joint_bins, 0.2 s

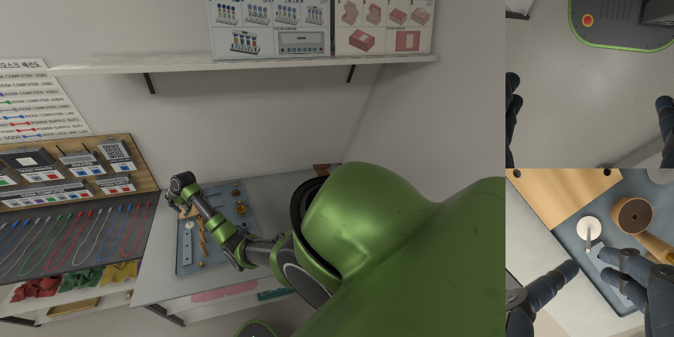R joints 0 28 85 20 -78 151, 683 -185 909, 0 0 -100, -86 -52 0, 20, tips 0 -19 146, 12 18 147, -12 18 147. L joints -1 -55 130 0 -108 0, 74 221 742, 12 0 -99, -99 0 -12, 126, tips 0 75 145, 12 -74 147, -12 -74 147. Torso joints 601. Base. Head -47 41. Camera 90 -62 1616, 52 -55 -65, -73 -68 0

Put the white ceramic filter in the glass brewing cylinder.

128 125 122 129 136 125 41 128 128 128 128 128 128 128 128 128 128 128 128 128 128 128 255 128 128 128 128 128 128 128 128 128 128 128 128 128 128 128
